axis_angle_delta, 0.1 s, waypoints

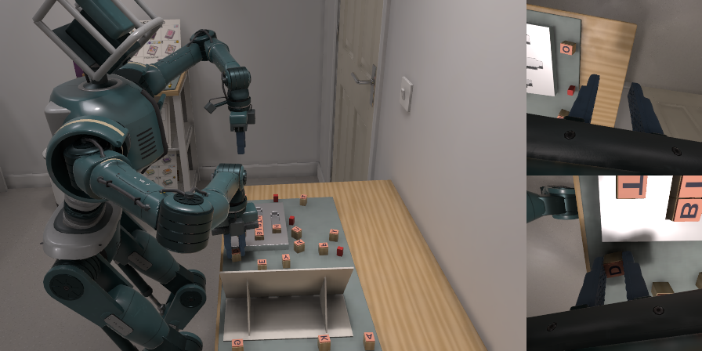R 330 -171 32, 0 0 -100, 98 20 0, 21. L 353 175 154, 1 0 -100, 8 100 0, 36. Base. Camera 373 -1108 751, 3 88 -48, 100 -5 -3

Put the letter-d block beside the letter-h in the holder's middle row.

right position: 0.0 0.0 1.3; rotation: 0.30 -0.36 0.88 0.6; gripper: 0.0
left position: 0.0 0.0 0.0; rotation: 0.65 0.13 0.75 0.5
base: 0.0 0.0 0.0
